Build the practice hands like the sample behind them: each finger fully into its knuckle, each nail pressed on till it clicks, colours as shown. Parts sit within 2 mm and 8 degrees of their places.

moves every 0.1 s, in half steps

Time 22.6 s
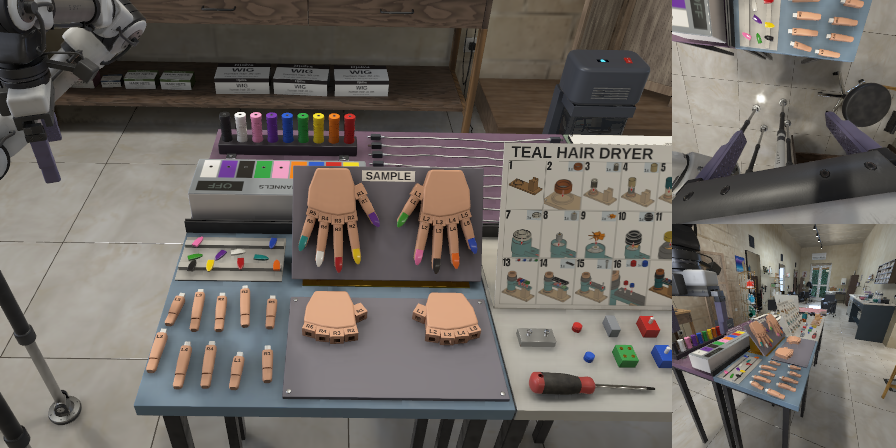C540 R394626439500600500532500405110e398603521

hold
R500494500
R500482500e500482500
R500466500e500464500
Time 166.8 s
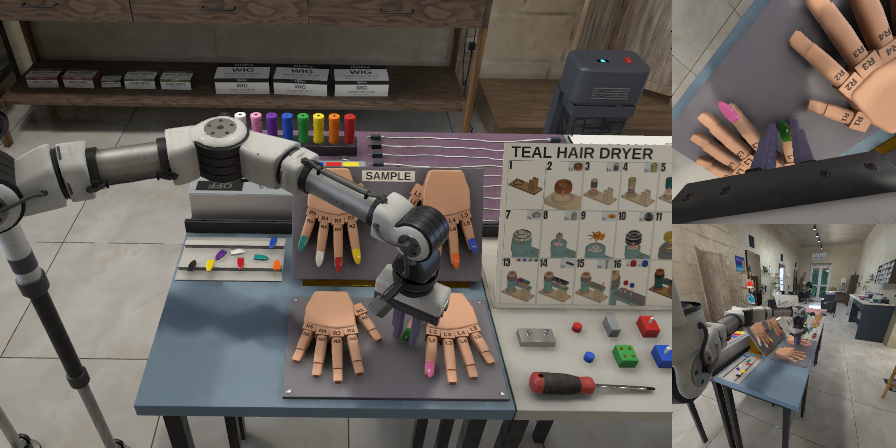C540 R533696411500600499414500550019e456632456

hold
hold
R500488500
R497474502500500500510e496478505
R480464513
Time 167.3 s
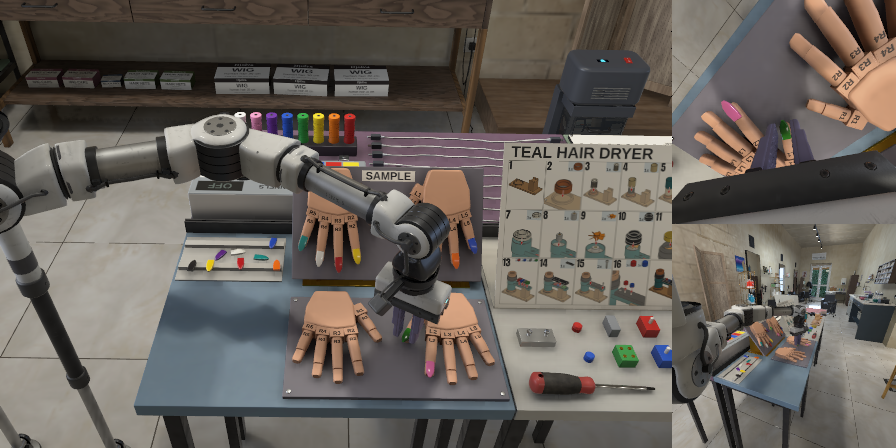C540 R533694411500600500414500550019e456630457

R458462525
R434472542
R415486551500498500500
R406496558e441486600
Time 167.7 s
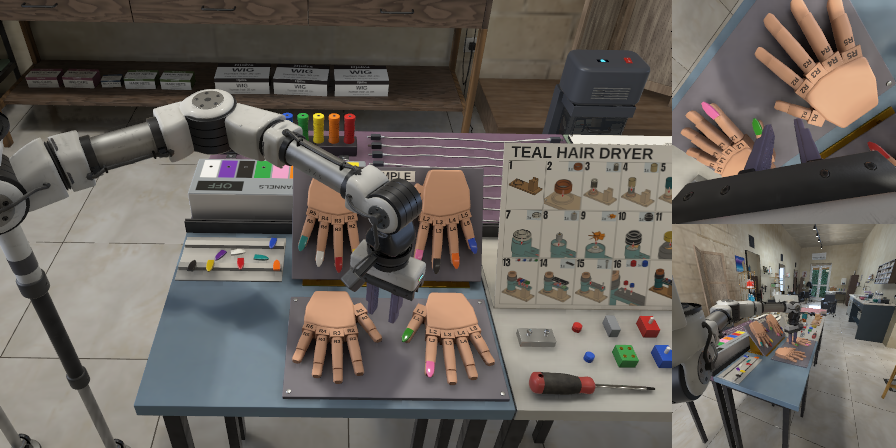C540 R521688418501600500413501550029e448626472

R403500558500498500493e434486594
R403502558e431488587
R402504559e427494579
R404500559e421496577
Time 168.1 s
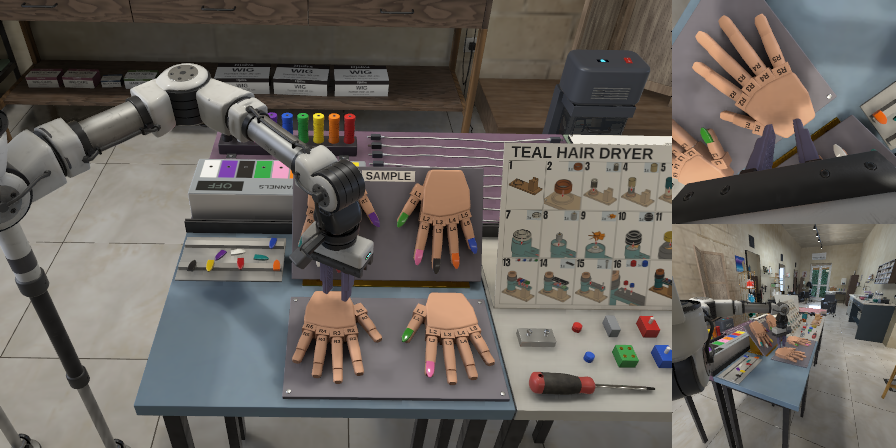C540 R502688430502600500413501549022e434623490

R403500558e419494568
R403500558e414494565
R402502559501498502500e409492559
R403500558e403494555
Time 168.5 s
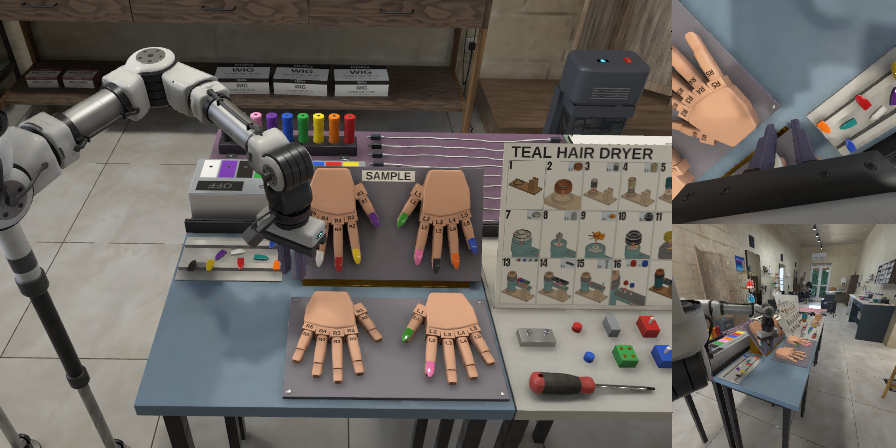C540 R482688442502600500413502549022e416622504

R403502558e399496549
R403500558e393500545
R403502558e386496539
R406504555498498501500e382496531
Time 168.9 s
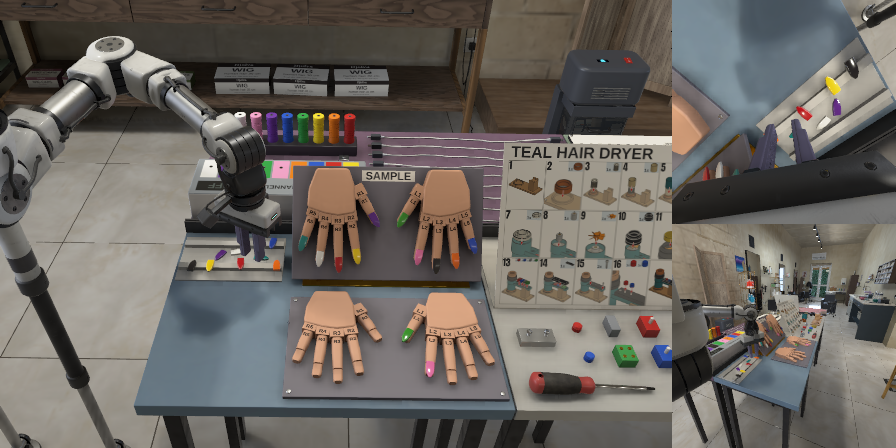C540 R462688454502600500413502549022e394621513

R411510555
R428514544
R448522531
R472522517
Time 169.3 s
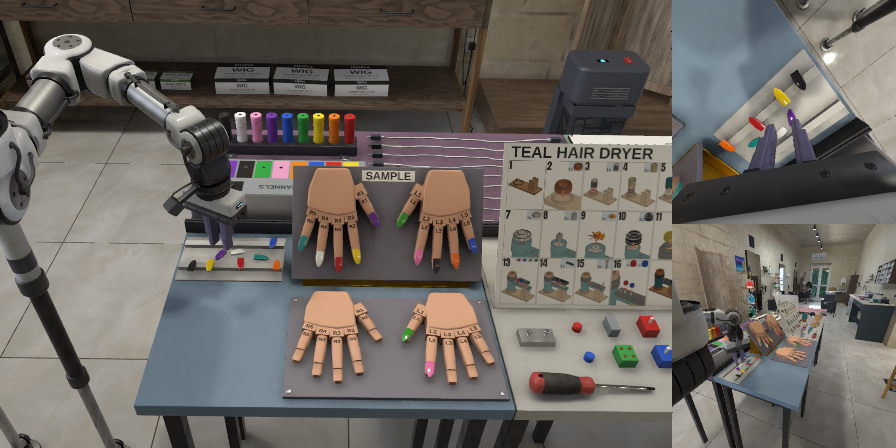C540 R447691463502600500412502548022e374623517

R489516506
R498508501
R500504500
hold
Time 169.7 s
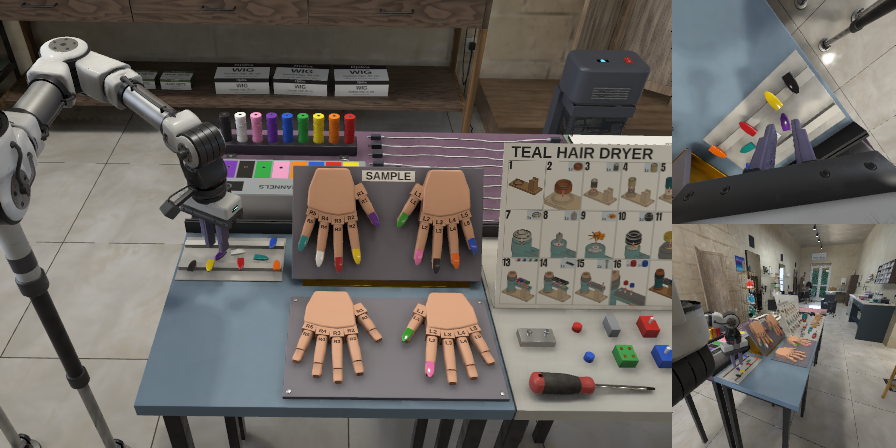C540 R446693463501600500412501548022e373624517

hold
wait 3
R501506502
R501514502500502500500
R500522500
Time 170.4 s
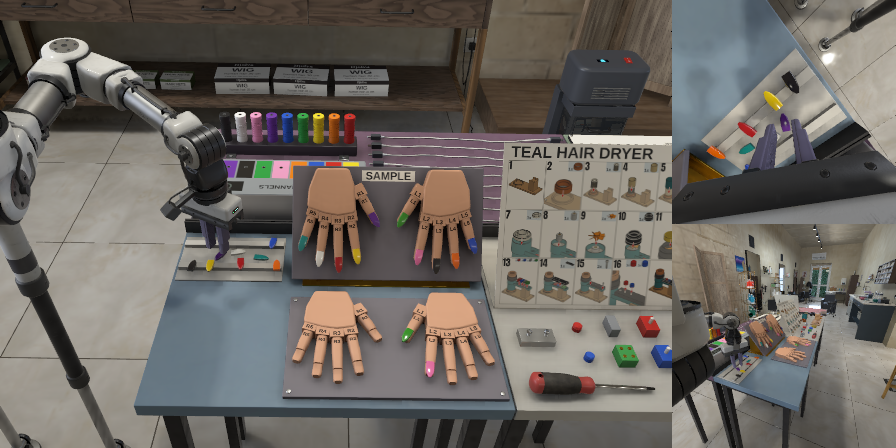C540 R446694464501600500412501548022e373625517

R498524501
R498520501
R498516501
R500510500
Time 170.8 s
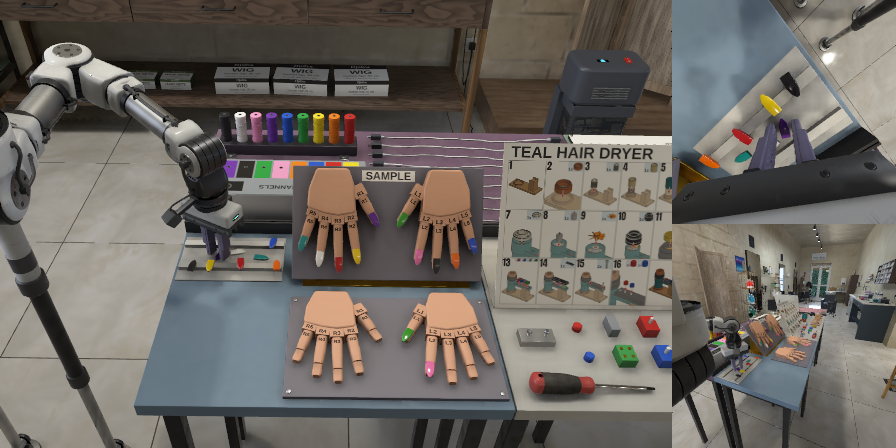C540 R445699464501600500413501549022e373627517

R500506500
hold
hold
R500500500500500500478
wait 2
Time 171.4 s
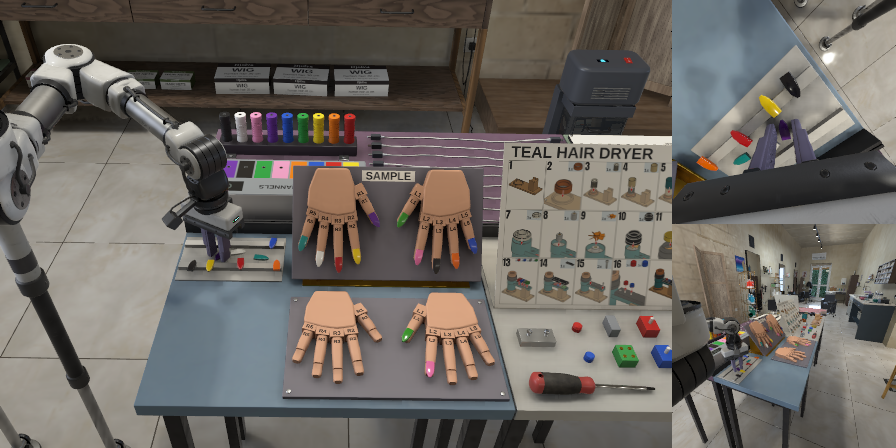C540 R445699464501600500413501549022e373628517

hold
hold
hold
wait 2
R500488500
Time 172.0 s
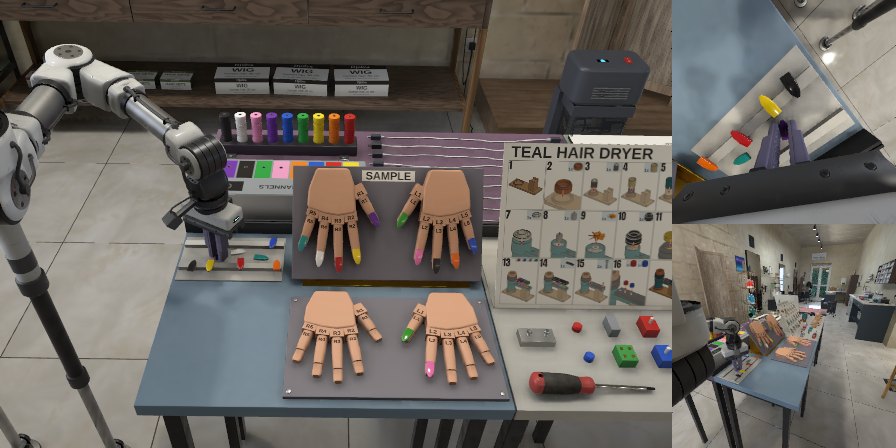C540 R445699464501600500413501549013e373628517

R502476499e503480498
R511458494500498500500
R523448484500496500500
R548456467500486500500
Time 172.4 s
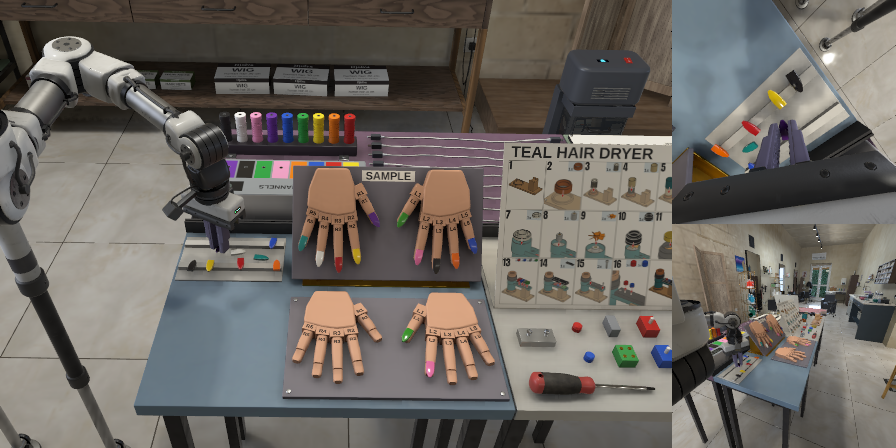C540 R448692462501600500412501547013e376623517

R569470451500476500500e597486485
R583486443500470500500e612490478
R586494441499466498500e609490471
R586500441499464498500
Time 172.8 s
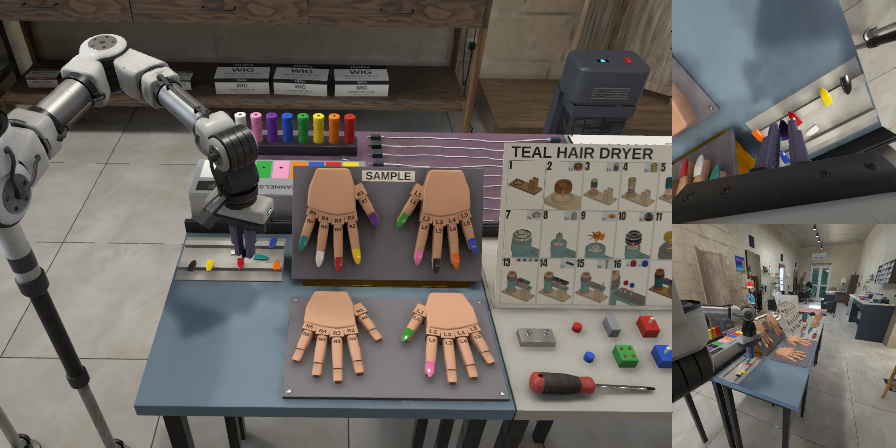C540 R463688452501600500404501529013e397621512

R586500441499462498500
R587500442502462499500
R584500442502462499500e593498450
R584500442499464498500e587496445
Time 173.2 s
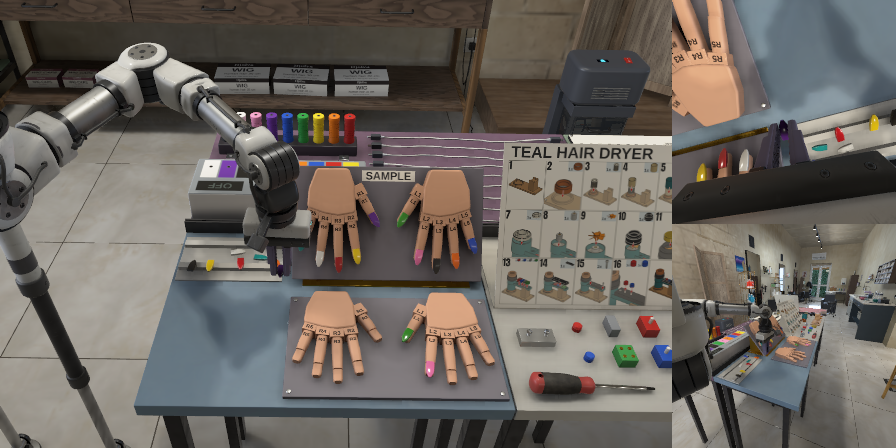C540 R480688440501600500400501503013e417621503

R586500441499464498500
R586500441499464498500
R586498441500462497500
R584500442500462497500e571502429
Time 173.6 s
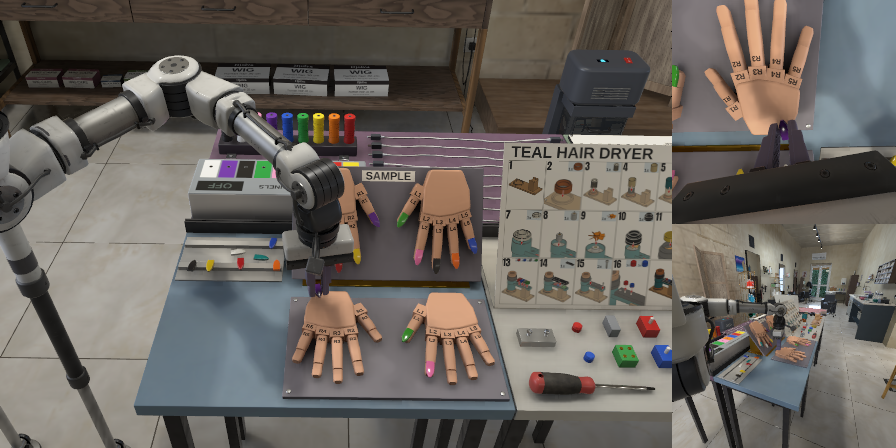C540 R498688428501600500403501476013e433622491

R584500442499464498500e569500423
R586504441499466498500
R583508443499470498500
R566516454502480499500
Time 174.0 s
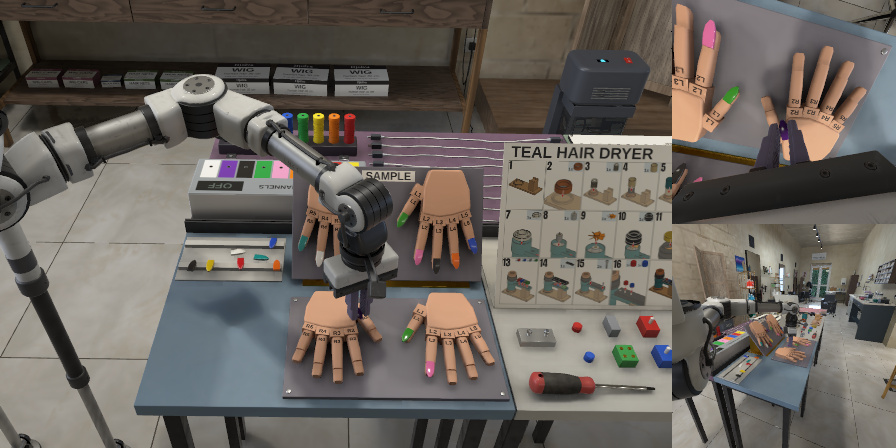C540 R515689416501600500411500454013e447624474

R547522469
R526522485499498498500
R511516494
R503508500
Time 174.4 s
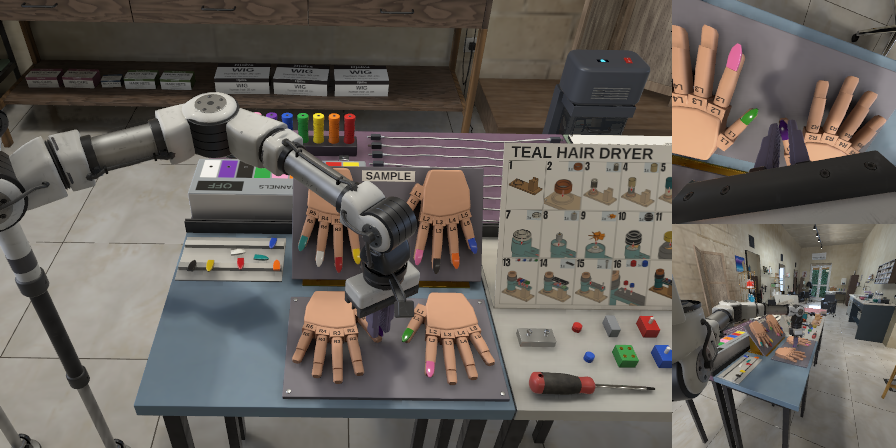C540 R522693411501600499413501450013e451627467

hold
hold
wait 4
R500504500
R500508500501502502500
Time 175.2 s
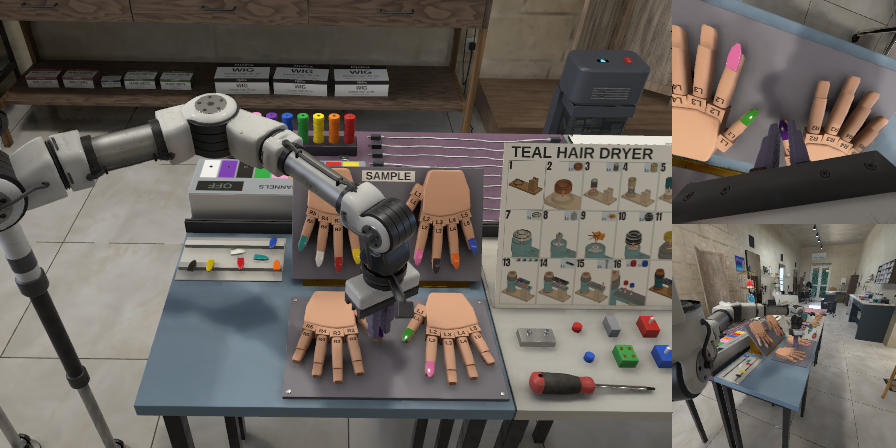C540 R522693411501600499413501450013e451627467

R500512500
R500512500
R500516500e500504500
R500518500e500504500
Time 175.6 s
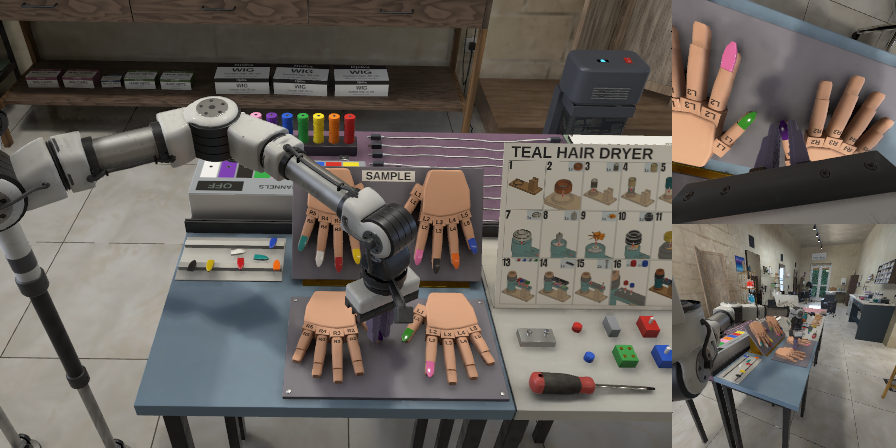C540 R522696411501600500413500451013e451629467

R500520500e500506500
R500526500e500512500
R500528500e500514500
R500528500e500512500
